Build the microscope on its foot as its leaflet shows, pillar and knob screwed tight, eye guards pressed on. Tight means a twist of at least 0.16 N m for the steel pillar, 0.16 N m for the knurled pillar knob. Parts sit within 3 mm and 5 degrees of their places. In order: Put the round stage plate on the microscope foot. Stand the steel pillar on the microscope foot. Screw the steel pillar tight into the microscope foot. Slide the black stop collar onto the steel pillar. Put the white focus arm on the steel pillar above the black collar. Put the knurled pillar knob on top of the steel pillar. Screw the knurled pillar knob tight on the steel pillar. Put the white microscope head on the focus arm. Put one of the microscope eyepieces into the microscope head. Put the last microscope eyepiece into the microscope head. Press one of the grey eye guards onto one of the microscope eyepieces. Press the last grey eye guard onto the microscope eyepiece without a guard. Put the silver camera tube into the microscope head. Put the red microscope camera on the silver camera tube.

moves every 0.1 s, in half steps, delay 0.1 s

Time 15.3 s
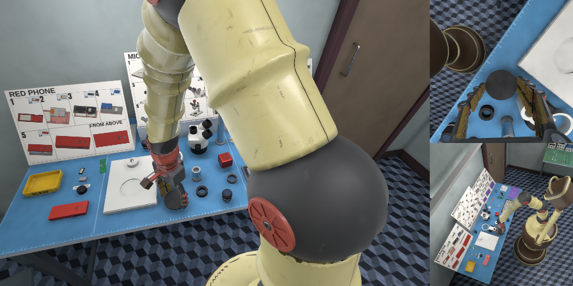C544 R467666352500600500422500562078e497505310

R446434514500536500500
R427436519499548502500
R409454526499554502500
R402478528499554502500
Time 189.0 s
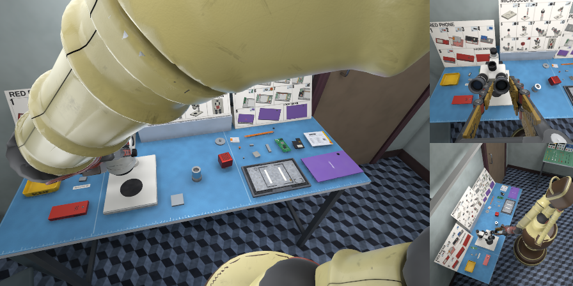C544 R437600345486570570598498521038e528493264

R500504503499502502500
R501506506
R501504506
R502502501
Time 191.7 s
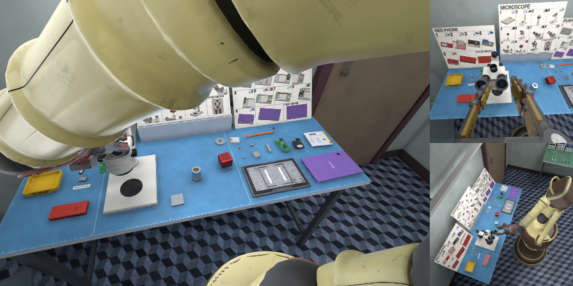C544 R438591341486570570598499520049e534492261

R501488498
hold
hold
B500499500
B501494502
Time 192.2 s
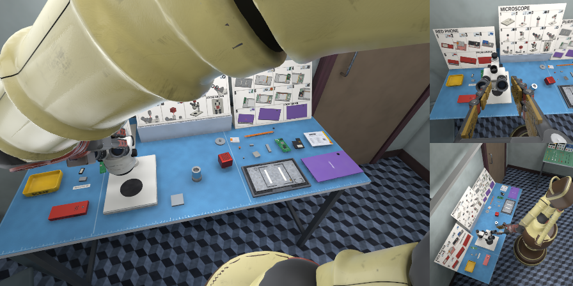C544 R438589341486570570598499520049e535491261

R504496498 B503485506
B504475510
R510494500499500502500 B505464514
B507454517
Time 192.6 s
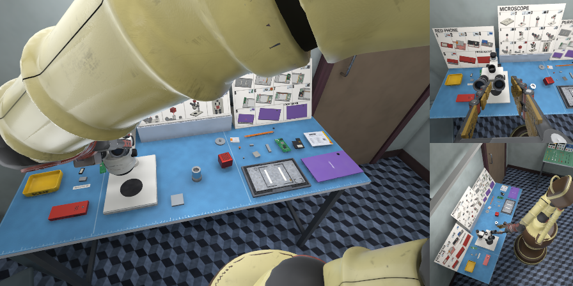C544 R442589341485570569598499522049e541491262

B509446520
B510440523
B511435525
B512431527
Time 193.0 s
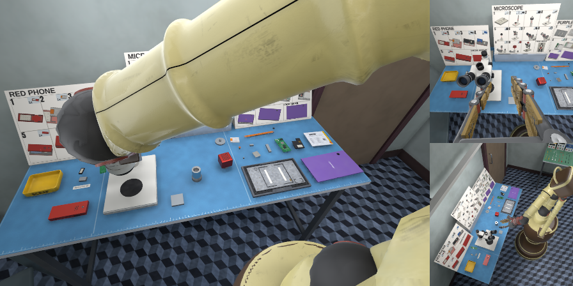C544 R461589342481571568596499528049e568491271

B512430527
B511431526
B511433525
B510437524
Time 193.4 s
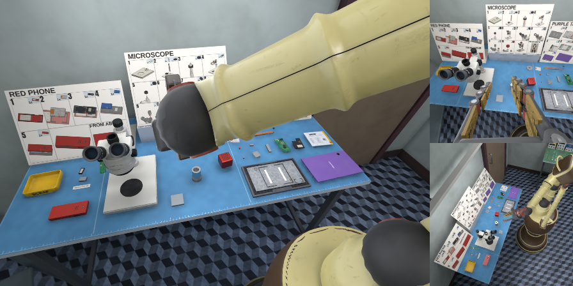C544 R480589344476571567594499534049e588491279

B509443522
B508451519
B506460515
B504470511
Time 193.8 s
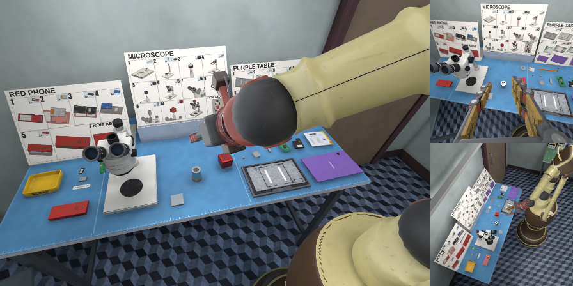C544 R499589348471571565591499541049e612491291

B503481507
hold
hold
hold
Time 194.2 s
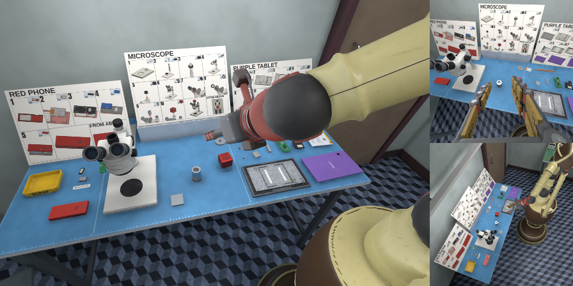C544 R504589349470571564590500543049e617491293

hold
hold
hold
hold
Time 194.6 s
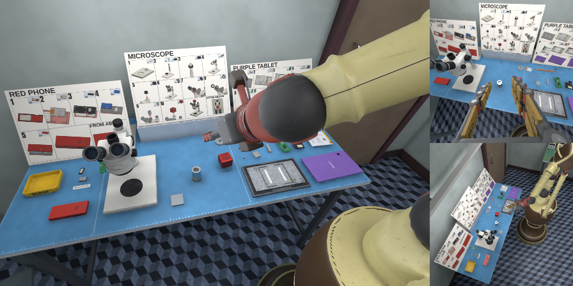C544 R504589349470571564591499542049e617491293

hold
hold
R500510503
R499526507502498501500
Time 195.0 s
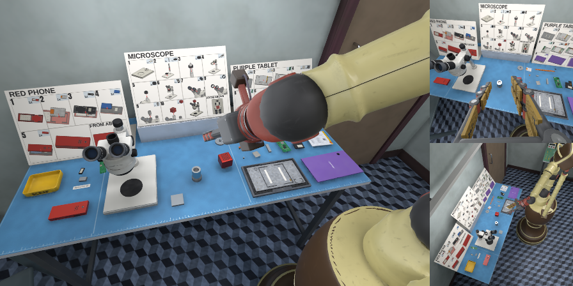C544 R504589349470571564591499542049e617491293

R493556515503496502500
R489582524503496502500
R484608531503494502500
R481620534506492502500
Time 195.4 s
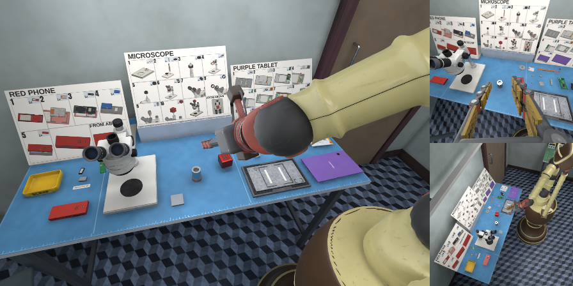C544 R501603353468570565590499544049e605495295

R484626533506492502500
R484626533505492504500
R483620532505492506500
R485614529505492504500
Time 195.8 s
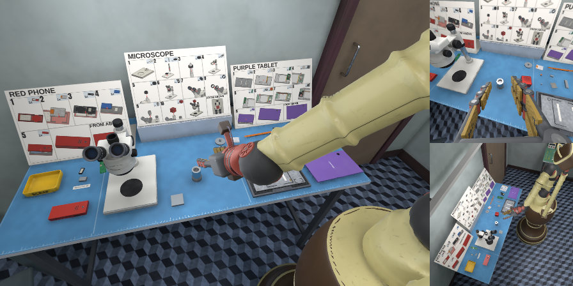C544 R498626359465567565587499548049e592503298

R487596523505494504500
R490578520503494502500
R495552514502496504500
R498532509
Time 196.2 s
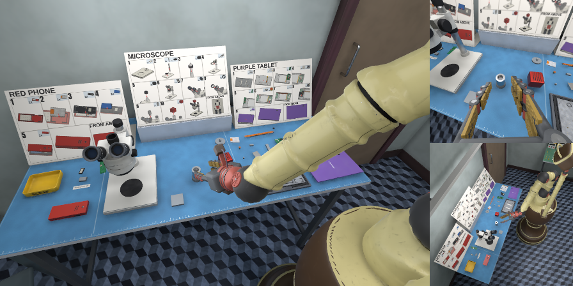C544 R494648365461565565586499552049e580517303

R500512503
R501502498502498501500
R501496498
hold
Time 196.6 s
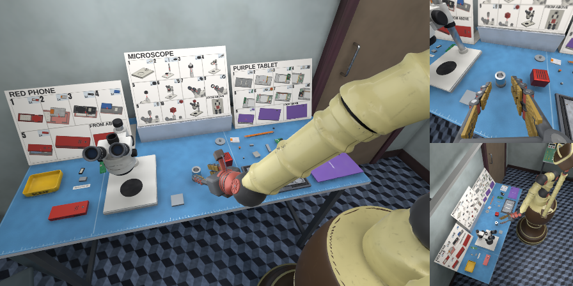C544 R494652366460564565585499553049e578521304

R502494501500500500500
hold
hold
hold
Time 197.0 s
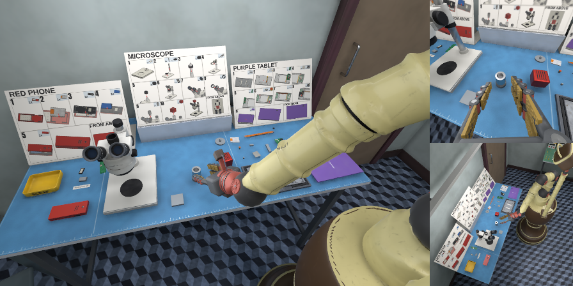C544 R494652367460564565585499553049e578521304

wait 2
R495506506
R486514515
R480526525
R477532533
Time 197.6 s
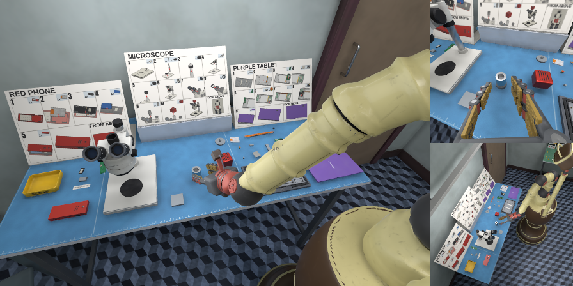C544 R492655369460564565585499553049e576522305

R480532535
R484528531
R490518523
R493512515
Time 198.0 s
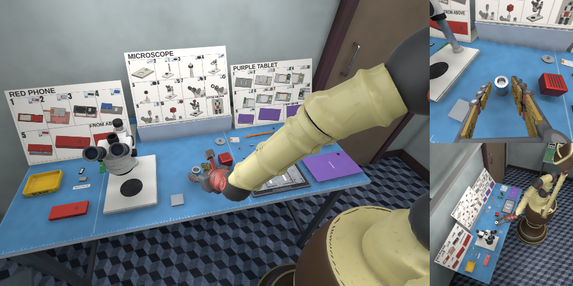C544 R487662376460564565585499553049e569529309

R494508511
R495506509
R499502504
hold
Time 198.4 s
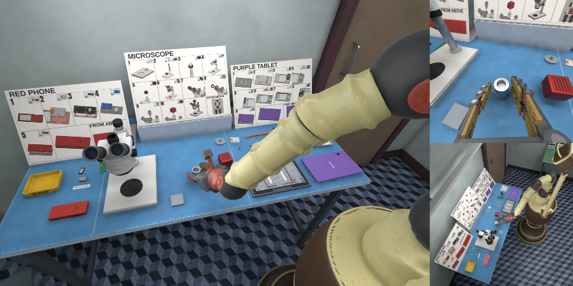C544 R486664378460564565585499553049e567531311

R503496500
R503496500500500500474
hold
hold
hold
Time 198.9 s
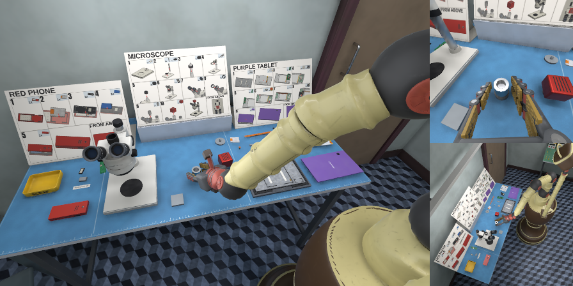C544 R486664378460564565585499553049e567532312

hold
hold
hold
hold
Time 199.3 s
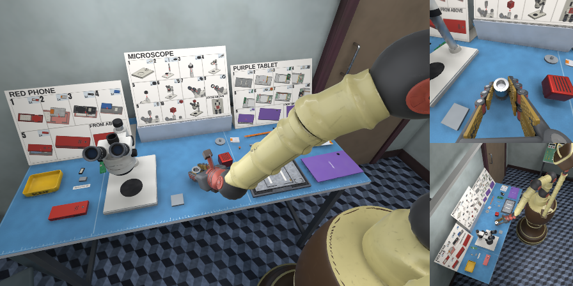C544 R486664378460564565585499553033e567532312

hold
hold
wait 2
R501486498e506498499
R501472498
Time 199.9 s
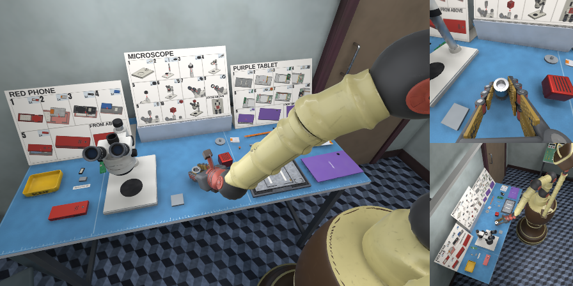C544 R486664378460564565585499553032e567532312

R497450498
R487434497
R467420494
R447410489
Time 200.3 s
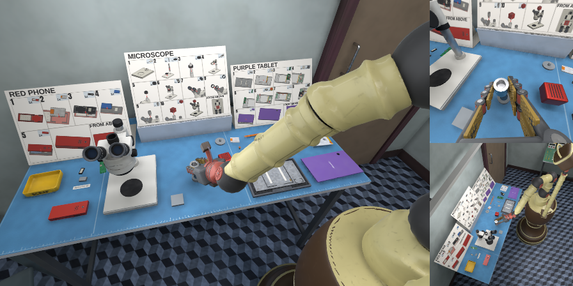C544 R482652378460564565585499553032e570524309

R436402488
R434402487
R433398488
R436398488
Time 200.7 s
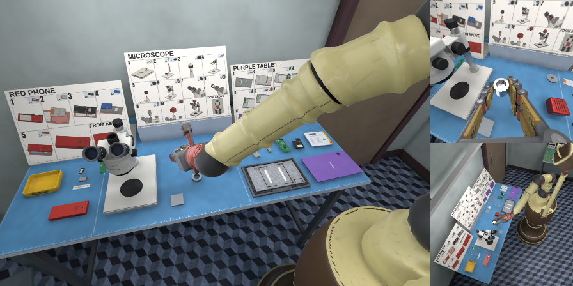C544 R470635376460564565585499553032e569516308

R436400488
R434400487
R434400487
R434400487502500501500
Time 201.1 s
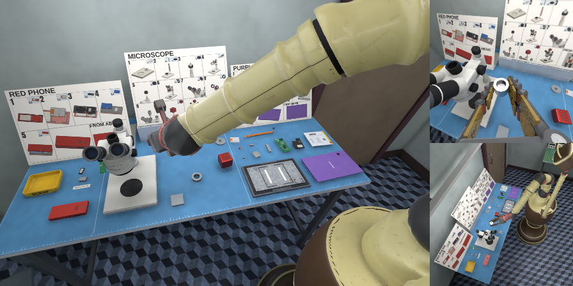C544 R454613373460564565585499553032e565507306

R428408485
R423418485
R415442485
R417462486
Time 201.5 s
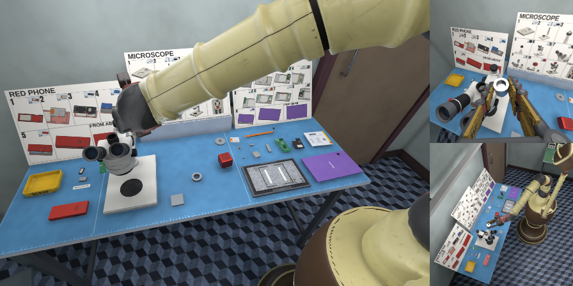C544 R439598371460564566585499553032e561506305

R431480487
R453486489
R475496493
R490506497
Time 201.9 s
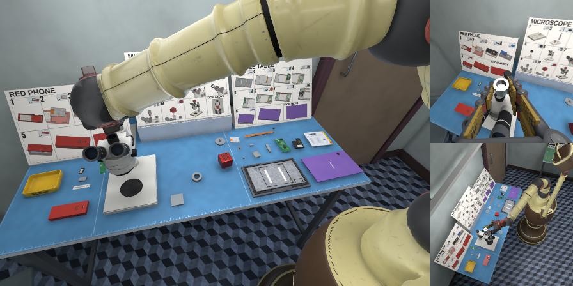C544 R425595369460564566585499553032e550511305

R498512499
R501514498
hold
R504500498
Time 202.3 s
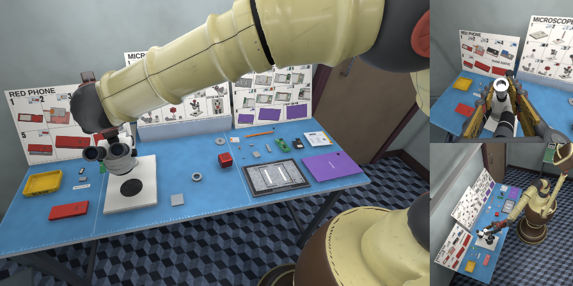C544 R425598369460564566585499553032e549512305

hold
hold
hold
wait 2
R501500498
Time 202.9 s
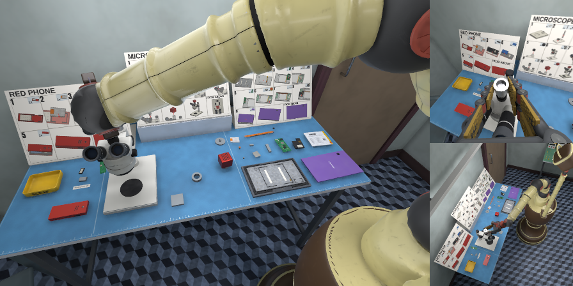C544 R425598369460564566585499553032e549512305

R501506498502498501500
R501510498
R504508498
R504506498
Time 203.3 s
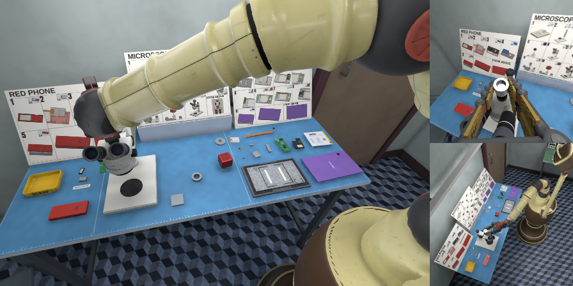C544 R424600369459563566584499554032e548513305

R504508498
R503514500
R503516500
R503514500
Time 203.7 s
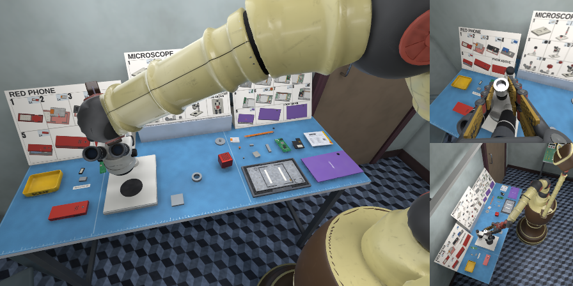C544 R425604369459563566584499554032e547514305

R503508500
hold
hold
hold
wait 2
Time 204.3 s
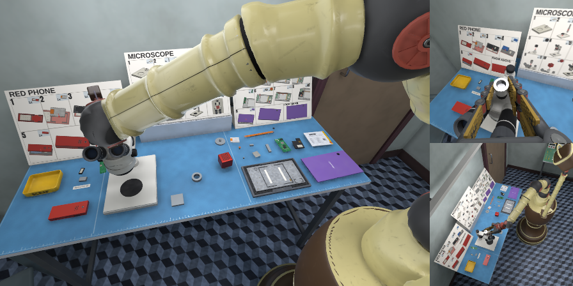C544 R425605369459563566584499554032e547515305

hold
hold
R503498500500500500515
hold
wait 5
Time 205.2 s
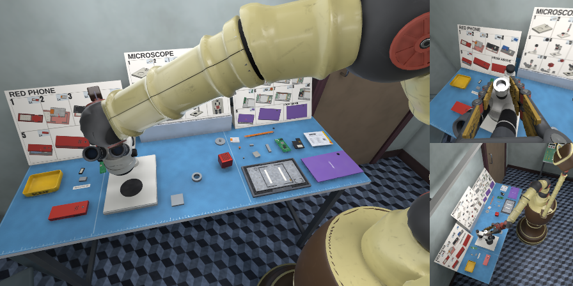C544 R424606369459563566584499554045e547515306

hold
R505492494
R510486487
R518474476
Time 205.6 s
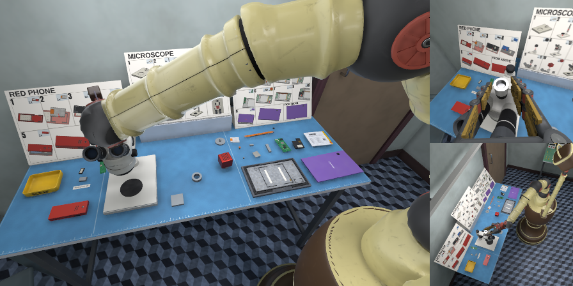C544 R425606369459563566584499554047e547515305

R527460462
R548456464500502500516
R578458485500504500500
R605470508498506499500
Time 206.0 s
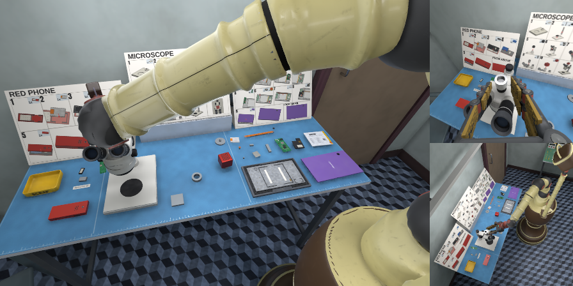C544 R430599363459563566585499553047e553510302

R620480525498508499500
R625504531498508499500
R622530529498508499500
R612556526500508497500
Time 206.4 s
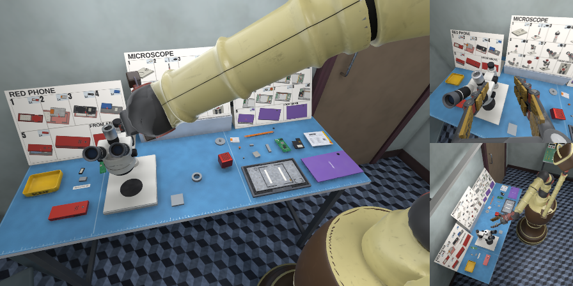C544 R453596366461563567587500550063e571501301

R601574523500508497500
R597586522498510499500
R595588521500508500500
R595586521500508500500
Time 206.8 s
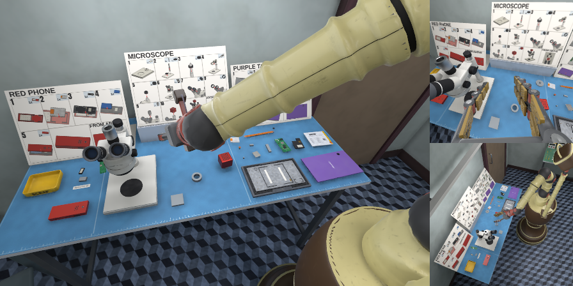C544 R474610371465564569589499545063e579502302

R595584521498508499500
R595584521498508499500
R594586520500508497500
R592584518501506498500
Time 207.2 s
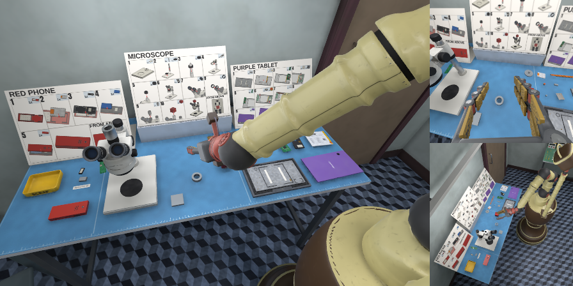C544 R496631376470565570592499540063e583508304

R586580519500506500500
R579570516500506500500
R565556515500506500500
R548540510
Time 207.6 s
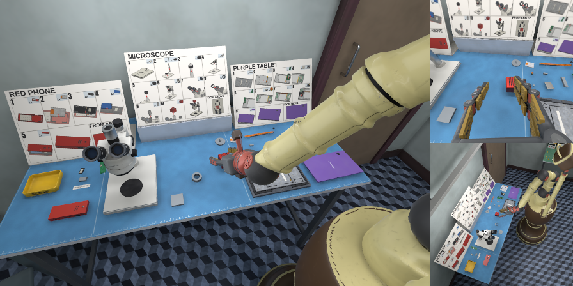C544 R511646379472565571593499537063e584514306

R532526505
R522514502498502499500
hold
hold
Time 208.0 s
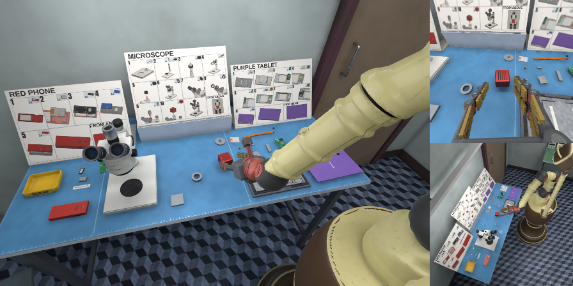C544 R518653381474565571594499535063e585518307

hold
hold
hold
hold
R498506509502500501500
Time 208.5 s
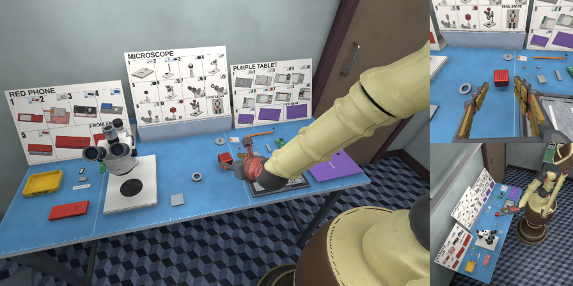C544 R519653381474565571594499535063e585518307

R494514521
R491526531
R488530539
R488532539
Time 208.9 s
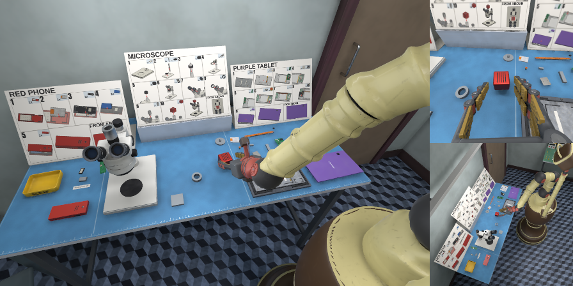C544 R517657386474565572594499535063e582521310

R489528534
R493520525
R496510518
R499506512
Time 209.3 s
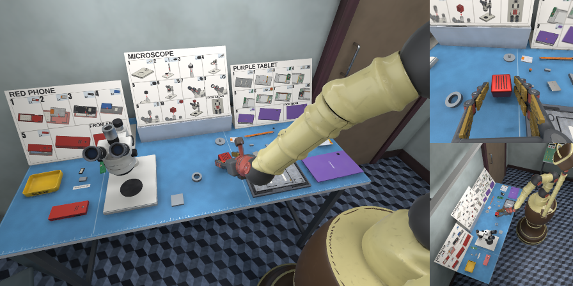C544 R514663393474565572594499535063e577527315

R498506509
R498504506
hold
R503496500
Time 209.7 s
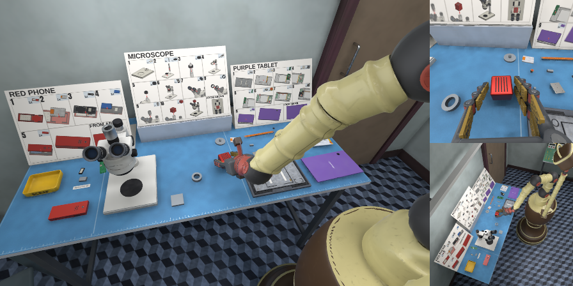C544 R514665395474565572594499535063e576529317

R503494500500502500474
hold
hold
hold
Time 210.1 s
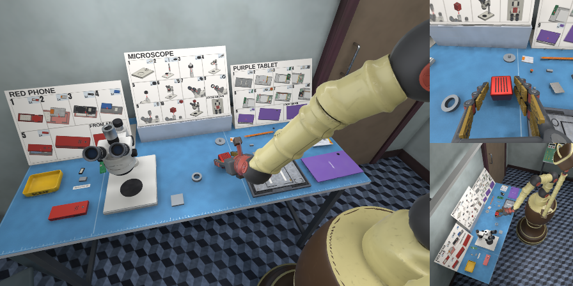C544 R514665395475565572594499534063e575529317

hold
hold
hold
hold
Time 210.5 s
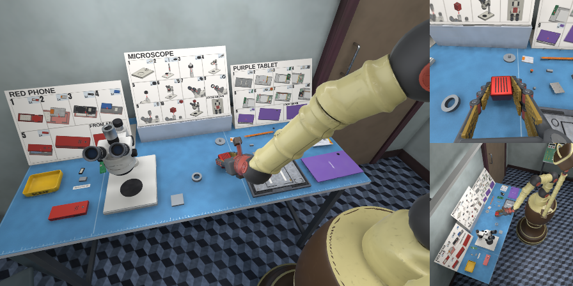C544 R514665395475565572594499534047e575529317

hold
hold
R504486498
R501472498
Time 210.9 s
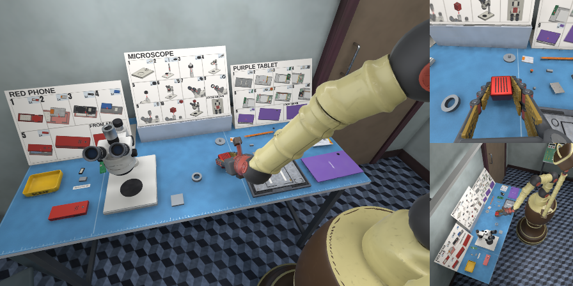C544 R514665395475565572594499534047e575529317

R491450495
R476436492e512472481
R449426483500502500500
R427420476502504501500
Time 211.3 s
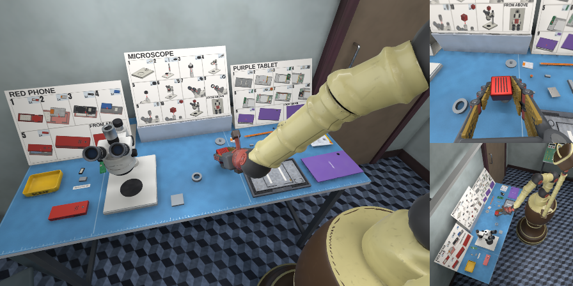C544 R509653393475565572594499534047e578522313

R414418474500504500500
R412418472500504500500
R414416474
R417416473502504501500
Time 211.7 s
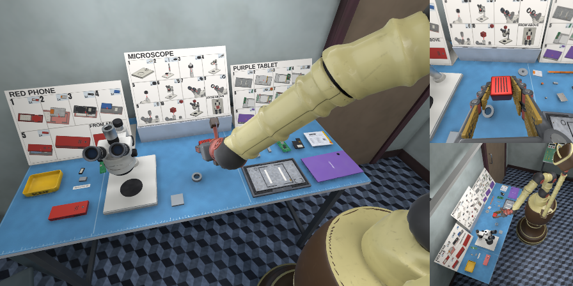C544 R490637388477565573595499531047e572514310

R417416473
R415418472499504502500
R415416472499504502500
R417416473500504500500
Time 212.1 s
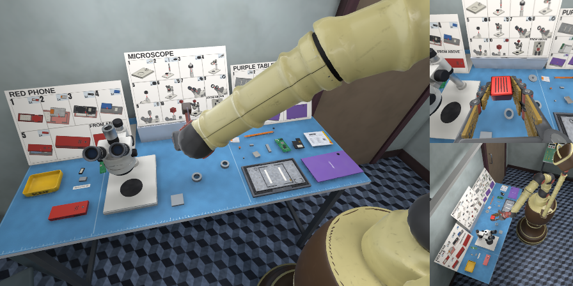C544 R474623383479565573596499528047e567511308

R417418473
R417418473502504501500
R417416473
R417416473500504503500
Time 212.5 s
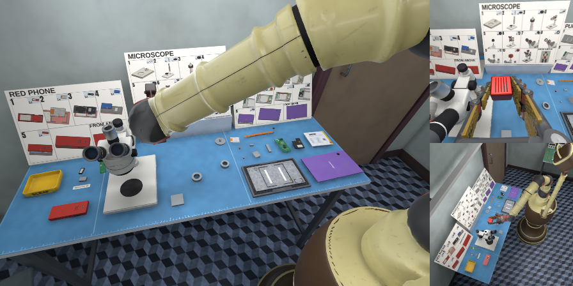C544 R456606378482564574597499525047e560509306

R417416473
R418420472502502501500
R420434473502502501500
R423454475502504501500
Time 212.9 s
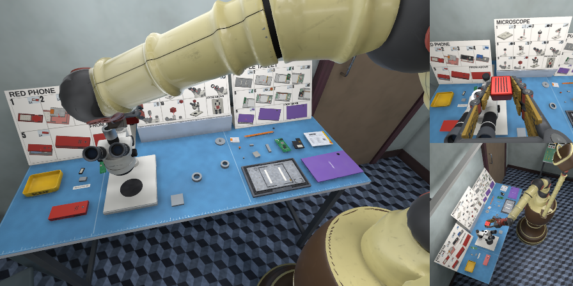C544 R438590373484564575597499523047e551512304

R435476480
R451490485
R473500489
R491506493
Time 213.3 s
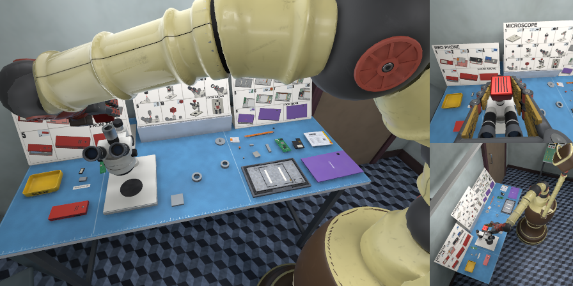C544 R424587369485564575598499521047e538519303

R500512497
R501514498
hold
hold
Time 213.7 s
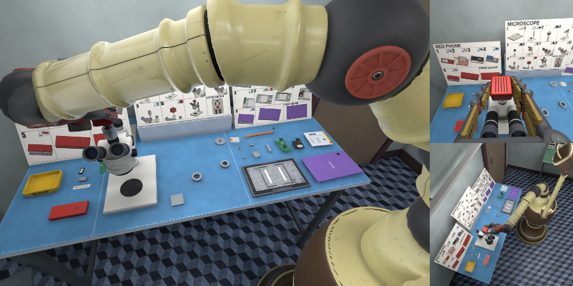C544 R424590369484564575598499521047e537521303

R504494498
hold
hold
hold
hold
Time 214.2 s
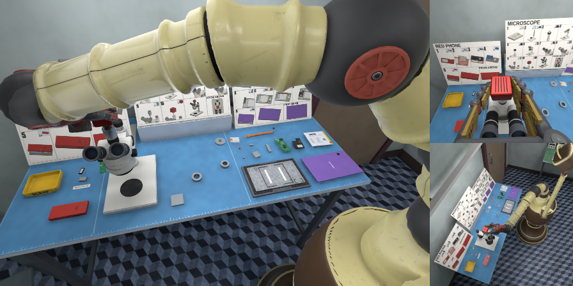C544 R424590369484564575598499521047e537521303

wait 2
R506502499500502500500
R506508499
R506512499
R504510498
